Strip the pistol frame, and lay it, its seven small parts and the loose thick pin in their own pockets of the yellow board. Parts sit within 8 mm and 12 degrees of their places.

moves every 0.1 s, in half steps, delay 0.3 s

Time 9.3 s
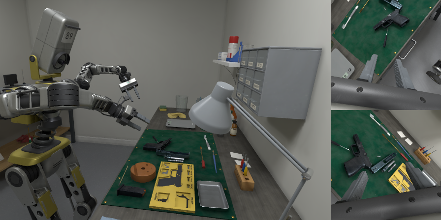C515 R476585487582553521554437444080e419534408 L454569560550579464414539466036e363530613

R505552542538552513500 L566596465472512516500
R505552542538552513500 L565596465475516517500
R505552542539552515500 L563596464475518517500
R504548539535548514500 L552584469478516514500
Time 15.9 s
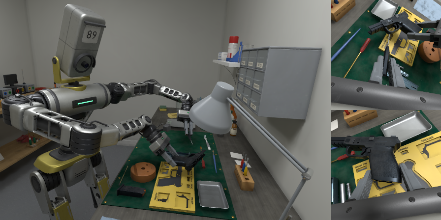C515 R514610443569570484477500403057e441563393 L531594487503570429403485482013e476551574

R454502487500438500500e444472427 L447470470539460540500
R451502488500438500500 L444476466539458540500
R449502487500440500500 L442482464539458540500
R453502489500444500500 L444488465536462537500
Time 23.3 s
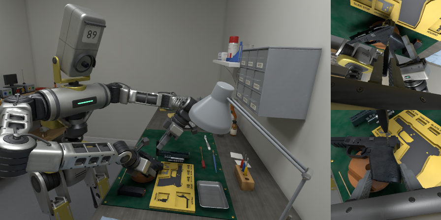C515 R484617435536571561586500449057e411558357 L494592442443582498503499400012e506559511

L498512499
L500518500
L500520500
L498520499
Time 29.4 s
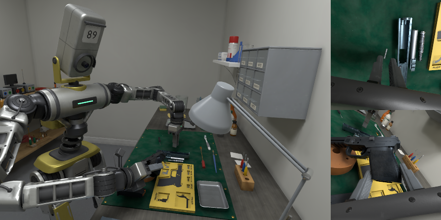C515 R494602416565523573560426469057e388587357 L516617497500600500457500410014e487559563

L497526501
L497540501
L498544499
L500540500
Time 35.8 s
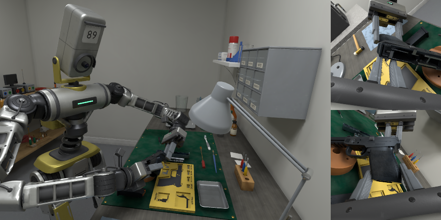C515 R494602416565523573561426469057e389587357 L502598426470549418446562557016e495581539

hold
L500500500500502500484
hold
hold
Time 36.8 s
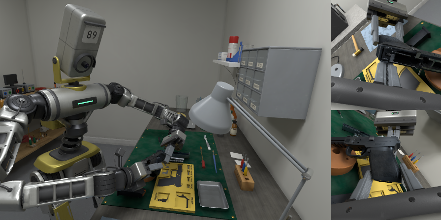C515 R494602416565523573560426469057e389587357 L502599424469549419446562558002e495582537

L520514503
L512510502
hold
hold
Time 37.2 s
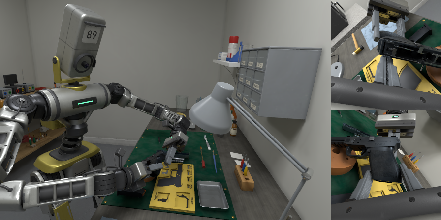C515 R494602416565523573561427469057e389587357 L504601424469549418446562557002e495583536

hold
L510484520e503482518
L520472540506496500500
L532484542522482503500
L536506531538466506500
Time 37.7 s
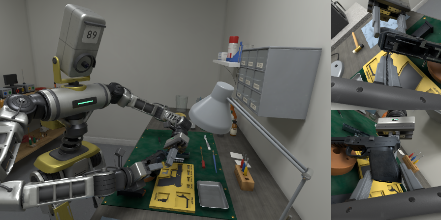C515 R494602416565523573561426470057e389587357 L505602425470549418446562557002e495583536

L538524519548458508500
L535532509550458508500
L534534507548458508500
L531534508549458506500
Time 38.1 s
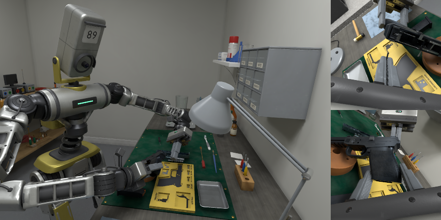C515 R494602416565523573561426469057e389587357 L510599432476557422440554558002e497575541

L531532508551458506500
L531532508550458508500
L528532509548458508500
L526532511548458508500
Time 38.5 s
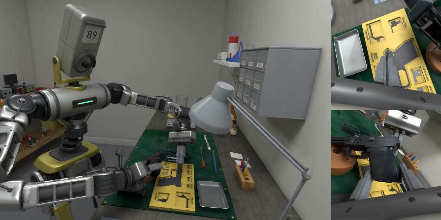C515 R494602416565523573561426469057e389587357 L518607434495584446418528550002e501570533

L525540513549458506500
L522550509542462506500
L513550506527478503500
L505540504510492501511
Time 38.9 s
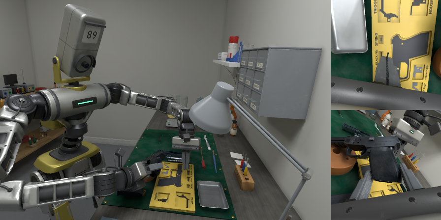C515 R494602416565523573561426470057e389587357 L525614436501598478404507528002e504567518

L499524502502498501500
hold
hold
hold
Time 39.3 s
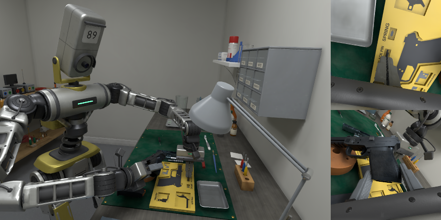C515 R494602416565523573561426470057e389587357 L528623438500600500401500511003e504568506

hold
L500476500498502499500
L495452503492506497503
L481446506478518497500
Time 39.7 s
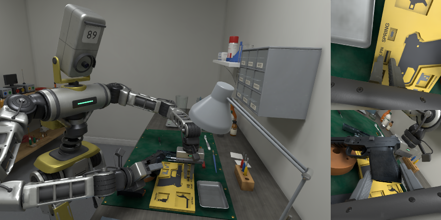C515 R494602416565523573561426469057e389587357 L528625438500600500401500511013e504568506

L467454510463532496500
L461466515456538494500
L460476514454540493500
L458480513454540493500
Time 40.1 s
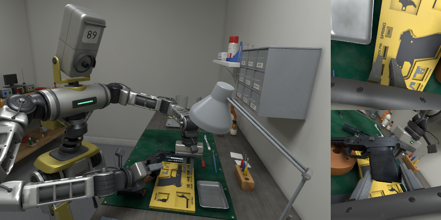C515 R494602416565523573561426469057e389587357 L527618438501600496401502514016e505566512

L457480515454540493500
L456478517456538494500
L456478517455538496500
L456476517453540495500
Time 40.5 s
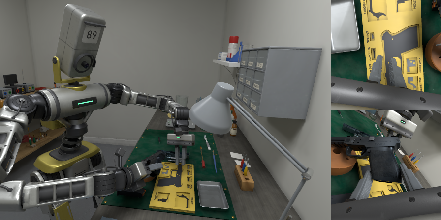C515 R494602416565523573561426469057e389587357 L517611441500592460411518541016e501568533

L456476517454540493500
L453476516454540493500
L452482511456538494500
L460496495468528496500
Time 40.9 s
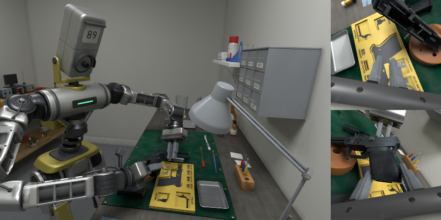C515 R494602416565523573561426469057e389587357 L508606445489574433426538555016e494569551

L467508478480518497500
L480508478490510499500
hold
hold
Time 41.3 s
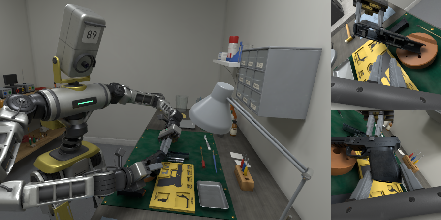C515 R494602416565523573561426470057e389587357 L499603447473553419443559557016e488570559

hold
L497506489
L494512479
L492514474501500498500
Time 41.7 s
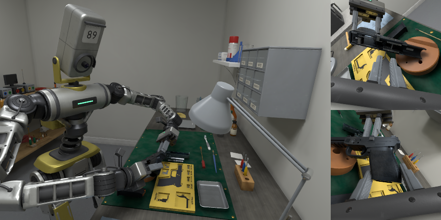C515 R494602416565523573561426470057e389587357 L496604444470549418446562557016e488573557

L493514477
L492512478
L493510483
L497506491
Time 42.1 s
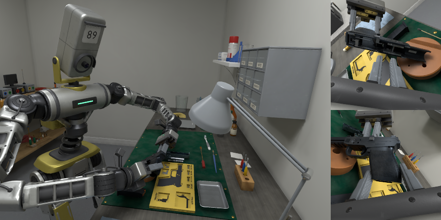C515 R494602416565523573561426469057e389587357 L495606440470549418446562557016e489575554

hold
hold
L498500499500500500484
hold
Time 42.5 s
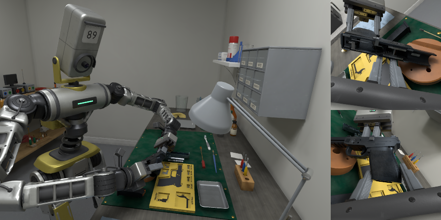C515 R494602416565523573561426469057e389587357 L494608437470550418446562557016e490577551

hold
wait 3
L506504500
L512508502
L518514502
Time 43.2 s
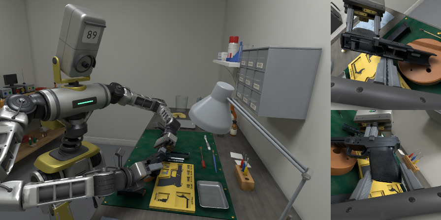C515 R494602416565523573561427470057e389587357 L494608437470550418446562557002e490577551

L520516503
L514510503500500500500
hold
hold
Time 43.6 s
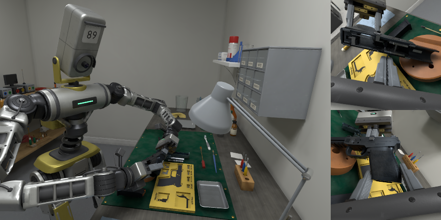C515 R494602416565523572560426469057e389587357 L496610437470549418446562557002e490578551

hold
L510484520502498501500
L520472540506494502500
L537478542520482503500
L549496531538468506500
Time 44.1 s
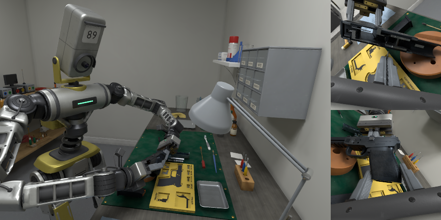C515 R494602416565523573561426469057e389587357 L497611437470549418446562557002e490579550

L553510518548460508500
L549518510548458508500
L547522505548458508500
L546522507550458508500
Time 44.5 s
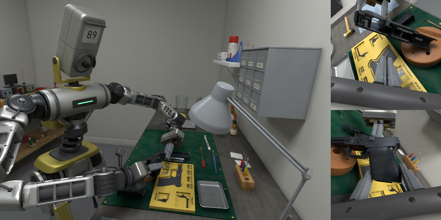C515 R494602416565523573561426469057e389587357 L503607444476557421440555558002e490571555

L546520507550456508500
L544518508549456506500
L541518509549458506500
L541520509548458508500
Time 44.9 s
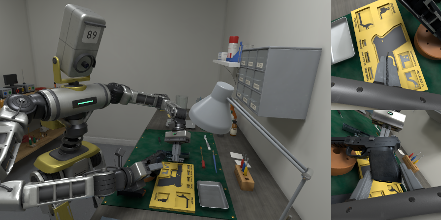C515 R494602416565523573561426469057e389587357 L514611447493581442420531552002e496569546

L539530509548458508500
L535538509544462506500
L521540507528476503500
L508538503512492502511
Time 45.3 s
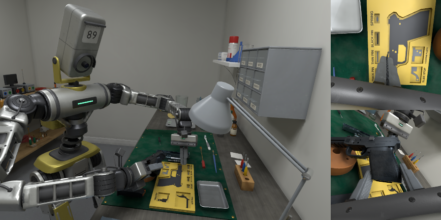C515 R494602416565523573561426469057e389587357 L523615449501596474406510532002e503567530

L501524503
L500508500
hold
hold
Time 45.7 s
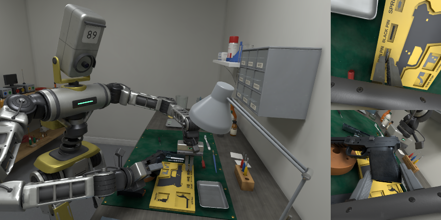C515 R494602416565523573561426470057e389587357 L529623450500600500401500511013e504568518

hold
L497476501497498501500
L491454501492496504512
L468444500481488513500
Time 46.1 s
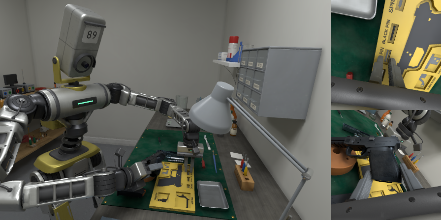C515 R494602416565523573561426469057e389587357 L529624450500600500401500511013e504569518

L445450501466480525500
L432458501458476530500e485502582
L430466502456476532500
L430470500455476534500
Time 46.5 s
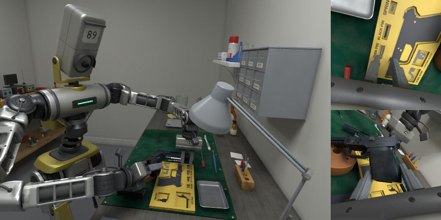C515 R494602416565523573561426469057e389587357 L524615450494599490400494505025e504567522

L432470501455476534500
L434470501455476534500
L434468501455476534500
L435468499455476534500
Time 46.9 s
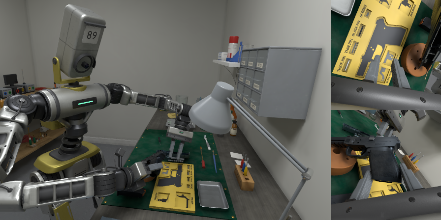C515 R494602416565523573561427469057e389587357 L510608450477587456404471493025e499568540

L436470496458476530500
L449488483469482523500
L463504471483490513500
L481508475492496506500
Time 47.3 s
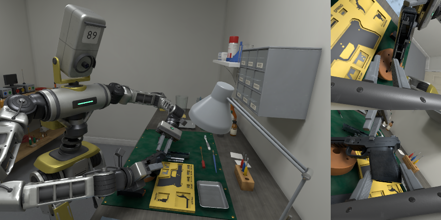C515 R494602416565523573561426470057e389587357 L496602450470561427416447491025e490568557

hold
hold
hold
L496508486502502501500
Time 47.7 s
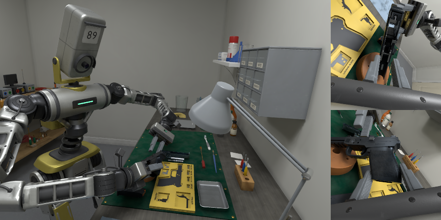C515 R494602416565523573561427469057e389587357 L489601446470549418421439491025e487570560

L492516472
L492516472500502500500
L496510482
hold
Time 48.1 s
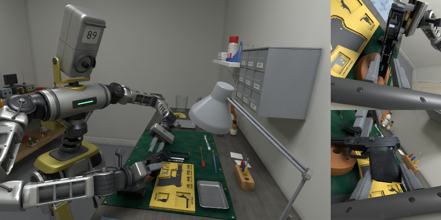C515 R494602416565523573561426469057e389587357 L489603444470550419421439492025e487570559

L499502497
L498500499500500500475
hold
hold
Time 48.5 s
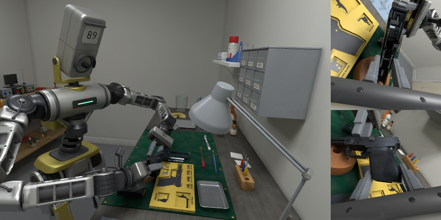C515 R494602416565523573561426470057e389587357 L488604441469550419421439492025e489574556

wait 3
L503498503
L504496508
L506494513
L506492515
R498502493500500500500 L508490515
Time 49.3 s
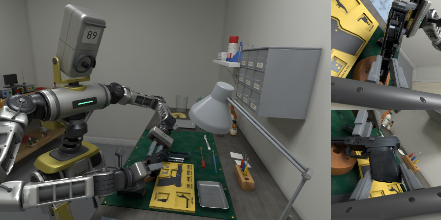C515 R494602416565523573561426470057e389587357 L488604441469550419421439492019e489573556

L508490515
L506494513
hold
hold
